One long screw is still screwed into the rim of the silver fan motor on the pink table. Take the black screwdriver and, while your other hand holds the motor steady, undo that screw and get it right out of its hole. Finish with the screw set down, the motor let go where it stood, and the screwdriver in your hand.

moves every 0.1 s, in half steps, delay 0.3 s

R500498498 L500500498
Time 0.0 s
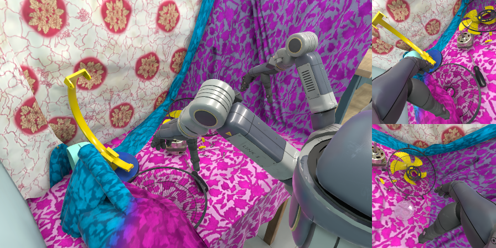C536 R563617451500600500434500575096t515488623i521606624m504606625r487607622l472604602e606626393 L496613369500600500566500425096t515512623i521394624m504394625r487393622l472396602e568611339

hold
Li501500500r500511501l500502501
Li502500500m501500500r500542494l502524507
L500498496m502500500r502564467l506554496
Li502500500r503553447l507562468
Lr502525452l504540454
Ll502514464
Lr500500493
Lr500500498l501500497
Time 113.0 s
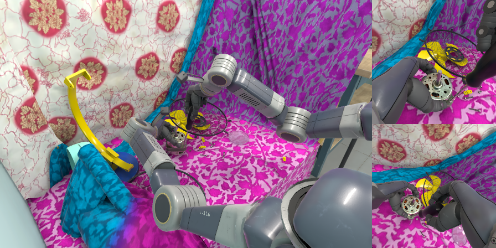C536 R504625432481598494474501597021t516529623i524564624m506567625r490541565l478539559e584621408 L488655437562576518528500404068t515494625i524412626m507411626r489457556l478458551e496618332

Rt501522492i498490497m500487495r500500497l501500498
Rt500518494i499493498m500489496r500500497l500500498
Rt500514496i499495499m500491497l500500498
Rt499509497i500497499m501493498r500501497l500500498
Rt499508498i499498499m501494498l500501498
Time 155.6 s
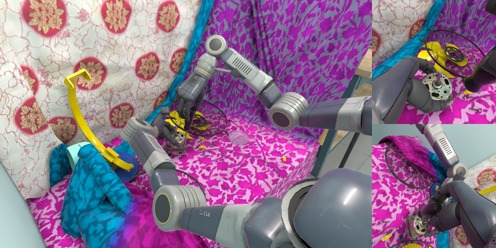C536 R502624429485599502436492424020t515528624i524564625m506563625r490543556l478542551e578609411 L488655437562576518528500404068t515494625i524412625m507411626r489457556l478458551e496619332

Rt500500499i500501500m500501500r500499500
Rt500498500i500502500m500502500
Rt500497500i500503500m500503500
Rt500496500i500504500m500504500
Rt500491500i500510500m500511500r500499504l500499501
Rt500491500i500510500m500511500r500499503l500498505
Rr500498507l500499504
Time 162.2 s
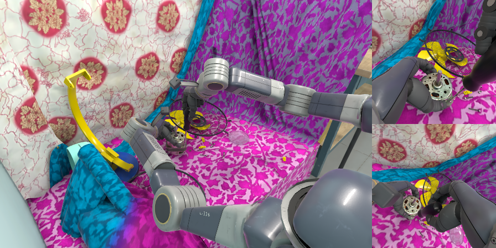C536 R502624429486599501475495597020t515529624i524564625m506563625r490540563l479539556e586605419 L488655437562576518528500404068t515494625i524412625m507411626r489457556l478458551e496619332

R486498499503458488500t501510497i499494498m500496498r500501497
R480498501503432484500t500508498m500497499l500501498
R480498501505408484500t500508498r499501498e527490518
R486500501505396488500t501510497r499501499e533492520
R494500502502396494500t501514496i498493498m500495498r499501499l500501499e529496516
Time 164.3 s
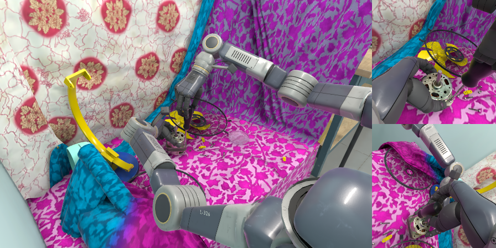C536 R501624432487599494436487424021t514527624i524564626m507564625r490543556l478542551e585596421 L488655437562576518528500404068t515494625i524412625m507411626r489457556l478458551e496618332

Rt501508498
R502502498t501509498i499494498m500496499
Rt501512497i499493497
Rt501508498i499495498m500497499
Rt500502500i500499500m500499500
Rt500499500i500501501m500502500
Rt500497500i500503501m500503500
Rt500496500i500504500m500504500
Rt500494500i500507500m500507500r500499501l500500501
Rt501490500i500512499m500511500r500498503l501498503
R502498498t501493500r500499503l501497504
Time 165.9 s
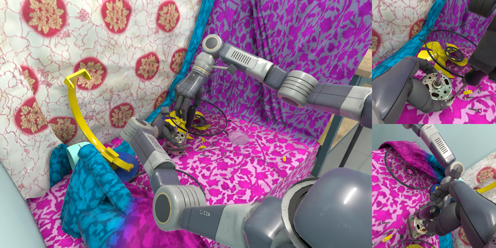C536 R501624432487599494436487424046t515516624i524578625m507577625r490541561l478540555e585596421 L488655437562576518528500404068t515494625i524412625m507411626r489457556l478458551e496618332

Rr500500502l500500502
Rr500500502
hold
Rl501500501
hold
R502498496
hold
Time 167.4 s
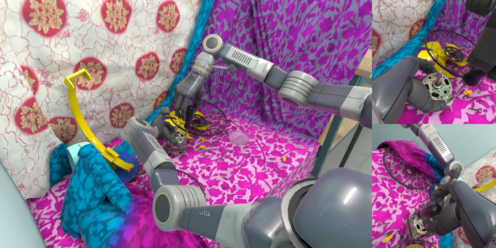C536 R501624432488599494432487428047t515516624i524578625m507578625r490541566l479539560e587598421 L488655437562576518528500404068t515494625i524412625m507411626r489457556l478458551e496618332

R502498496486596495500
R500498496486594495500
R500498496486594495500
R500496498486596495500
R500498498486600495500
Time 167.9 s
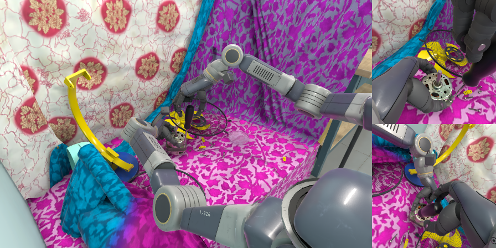C536 R502624432488599494401488502047t515516624i523578625m507578625r490541566l479539560e603610424 L488655437562576518528500404068t515494625i524412625m507411626r489457556l478458551e496619332

R500498498486604493500
R500498498488592493500 Lt504457491i499520499m499523495
R500498498490572495500
R502498498494542496500
R504498498498516498500
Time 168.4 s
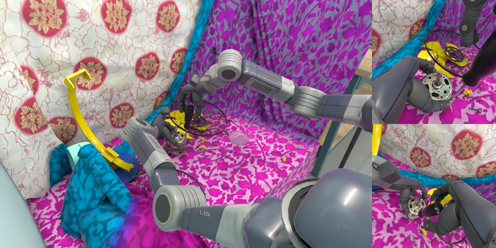C536 R502624432486599493443498582047t515516624i523578625m507578625r490541566l479539560e595609421 L488655437562576518528500404068t515494625i524412625m507411626r489457556l478458551e496619332

hold
R502500498
hold
hold
Rt500507500i500493500m500493500
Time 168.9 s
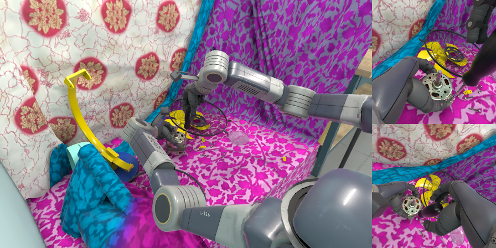C536 R502624432486599493475503597047t515516624i523578625m507578625r490541566l479539560e587606418 L488655437562576518528500404068t515494625i524412625m507411626r489457556l478458551e496619332

Rt500511500i500488500m500488500
Rt500511500i500488500m500488500
Rt500509500i500495500m500495500
Rt500502500i500496500m500496500
Rt500506498i500496499m499495498l500501499
Rt501514496i499492498m499491497r500500497l501500497
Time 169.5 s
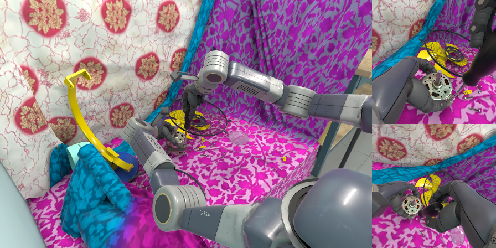C536 R502624432486599493475503597026t515526624i524567625m507567625r490541566l479539560e587606418 L488655437562576518528500404068t515494625i524412625m507411626r489457556l478458551e496619332

Rt502519494i499491497m499490496
Rt502520494i499491497m500490496r500500497l501501497
Rt502518494m500491496r500500497l501501497
Rt501519494i498490497m500489496
Rt501518495m500490497r500500497l500500498
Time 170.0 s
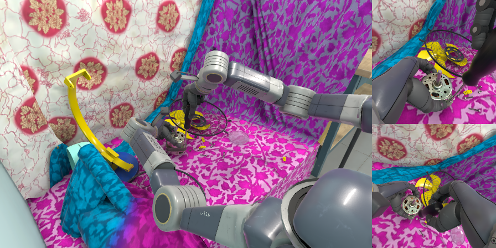C536 R502624432486599493475503597022t515528623i524564625m506565625r490541563l479539557e587606418 L488655437562576518528500404068t515494625i524412625m507411626r489457556l478458551e496619332

Rt501517496i498491498r500500497l500500498
R496498496502486498500t501516496i499492498m500491497l500500498
R488496491508460492500t501514496i499493498m500492497r500501497l500501498e508488508
R483498489515434489500t501512496i499494498m500493497l500501498e517486515
R481498489515410487500t501511497i499495498m500494498
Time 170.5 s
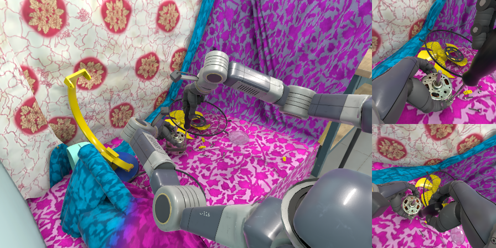C536 R502624432486599493473503596022t515528624i523564625m506564625r490540559l479540554e587606418 L488655437562576518528500404068t515494625i524411625m507411626r489457556l478458551e496619332

R483498489511396489500t501512497r499501499l500501499
R490500493506394494500t501516496i499493498m500493497
R498500496504396498500t501521493i499490497m500490496r499501499
R502500496502398500500r500501499
R506500496502400504500
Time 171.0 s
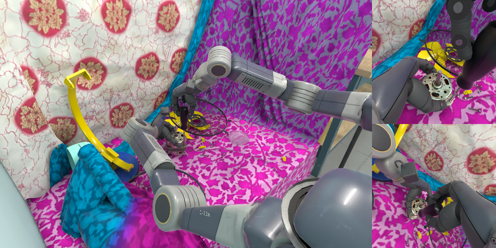C536 R497623430500600499414500550022t515527624i523564625m506564625r490542557l478541551e591604421 L488655437562576518528500404068t515494625i524411625m507411626r489457556l478458551e496619332

R514500493508396508500t501520494
R521500489513396511500e480478499
R521500485513410511500
R519502487514432509500t501518495i498491498
R510500493508464506500t501517495m499491497
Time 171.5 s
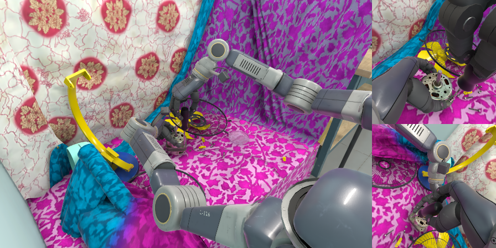C536 R499623429496600503410498456021t515528624i524563625m507564625r490543556l478542551e592603422 L488655437562576518528500404068t515494625i524412625m507411626r489457556l478458551e496619332

Ri498492498
Rt501516496m500492497
R502500498t501514496i499493498
Rm500493497
Rt500513497
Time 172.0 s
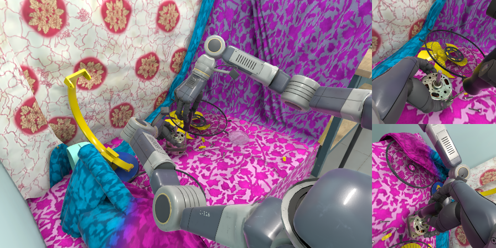C536 R501624427487599507436497423021t515528624i524564625m506564625r490543556l478542551e589600422 L488655437562576518528500404068t515494625i524412625m507411626r489457556l478458551e496619332

hold
Rt500514497
Rm500493498
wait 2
R502502498t501512497i499494499m500494498
Rt500506499i499497499m500497499
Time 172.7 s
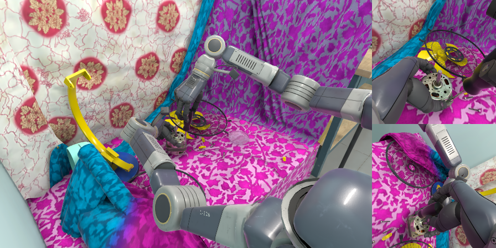C536 R501624427488599507435497424022t515527624i524563625m506564625r490543556l478542551e589600422 L488655437562576518528500404068t515494625i524411625m506411626r489457556l478458551e496619332

Rt500499500i500500499m500501500
Rt500498500i500502500m500502500
Rt500497500i500503500m500503500
Rt500497500i500504500m500504500
Rt500492500i500510500m500509500r500499502l500499501
Rt500492500i500511500m500510500r500499504l501497503
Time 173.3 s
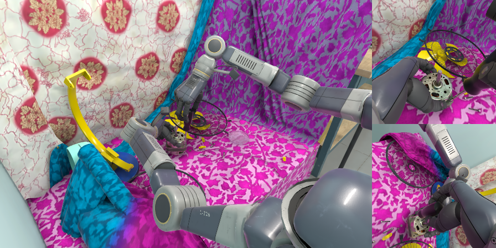C536 R501624427488599507435497424025t515525624i524565625m506566625r490543556l478542551e589600422 L488655437562576518528500404068t515494625i524412625m506411626r489457556l478458551e496619332

Rm500508500r500497505l501498505
Rr500499506
Rl500500502
Rr500500504l500500502
Rr500500502
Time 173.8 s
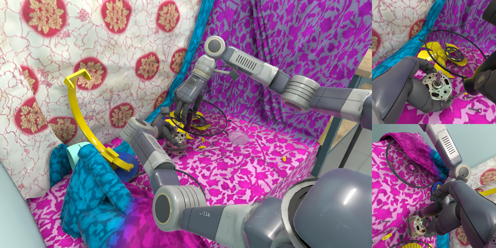C536 R501624427488599507435497424045t515517624i524577625m506577625r490540560l479539555e589600422 L488655437562576518528500404068t515494625i524412625m507411626r489457556l478458551e496619332

Rr500500502l500500502
Rr500500502l500500502
hold
Rl501500502
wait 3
R502496498
hold
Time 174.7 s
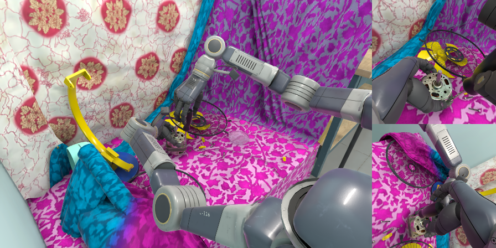C536 R501624427488599507435497424047t515516624i524578625m506578625r490540566l479539560e589600422 L488655437562576518528500404068t515494625i524412625m507411626r489457556l478458551e496619332

hold
R502500498500504500500
R504498496498526502500
R506498496494554504500
R506498498492580508500
R502500498489596509500e554544503
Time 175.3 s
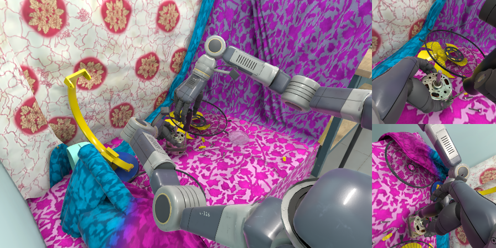C536 R501624427488599507432497426047t515516624i524578625m506578625r490540566l479539560e589601422 L488655437562576518528500404068t515494625i524412625m507411626r489457556l478458551e496619332

R500498496487600509500
R500498496485598509500
R500498496485600509500
R502498498485602509500
R500498498487604509500
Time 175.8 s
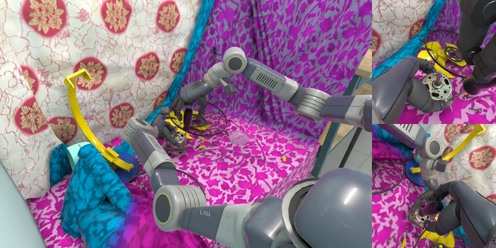C536 R502624427488599508401488500047t515516624i524578625m506578625r490540566l479539560e602612422 L488655437562576518528500404068t515494625i524411625m507411626r489457556l478458551e496619332

R500498498487608509500
R500498498488598507500e427484472
R502498498490580505500
R502498498494552504500
R502500498498522502500
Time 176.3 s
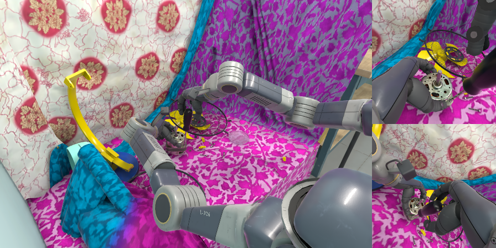C536 R502624427486599508446486583047t515516624i524578625m506578625r490540566l479539560e593615417 L488655437562576518528500404068t515494625i524411625m506411626r489457556l478458551e496618332

hold
hold
Rt500501500i500499500m500499500
Rt500509500i500491500m500491500
Rt500512500i500488500m500488500
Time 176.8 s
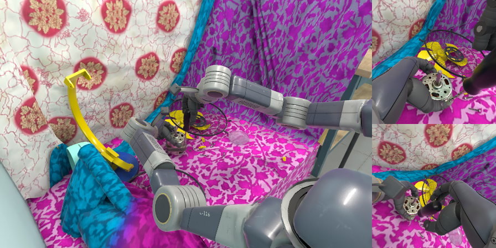C536 R502624427486599509476488596047t515516624i524578625m506578625r490540566l479539560e584613413 L488655437562576518528500404068t515494625i524411625m506411626r489457556l478458551e496619332

Rt500512500i500488500m500488500 Lt502457491
Rt501505499i500498500m500497499r500500499l500500499
Rt502517495i499492498m500492497r500500497l500500498
Rt503528489i498487495m499488494l500500497
Rt503527490i498484495m499487495r500500497
Rt503526490i498483495m499487495r500500497l501500497
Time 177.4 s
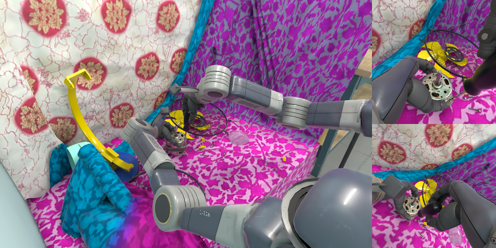C536 R502624427486599509475488596024t515527624i524566626m506565625r490540566l479539560e583613413 L488655437562576518528500404068t515494625i524411625m506411626r489457556l478458551e496619332

Rt502517494i498487496m500492497r500500497
Rt501515496i498489497m501494498r500500497l501501498
Rt501512497i498493498m501496499r500500497l500500498
R494496504498482492500t500510498m501497499l500500498
R481496511495456482500t500508498i499494498m500498499r500501497l500500498
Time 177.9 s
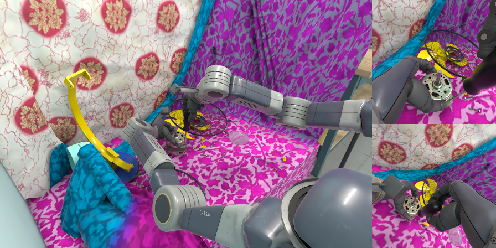C536 R502624427486599509475488596019t515531623i524566625m505563624r490540562l479539556e584613413 L488655437562576518528500404068t515494625i524411625m506411626r489457556l478458551e496619332

R479498515495428480500t500507498l500501498e519478525
R483498511495406484500i499494499e533486528
R490498507497396488500t500509497r499501499l500501499e535492524
R494500504500394494500t501514496i499492498m500496499l500501499e529494518
R500500500500394500500t501515495i499491497m500495498r499501499
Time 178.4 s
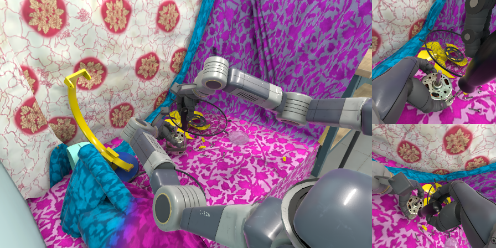C536 R499623428495600503446495584020t515529624i524566625m506563624r491541558l479540553e585610416 L488655437562576518528500404068t515494625i524411625m506411626r489457556l478458551e496619333

R504500500500394502500t501516496i499489497m500494498r500501499l500501499
R510500499500394506500t501515496
R516500499501396512500r500501499
R520500499503402516500t501514496i498491498m500495499
R522500499505416516500t501513497m500496499
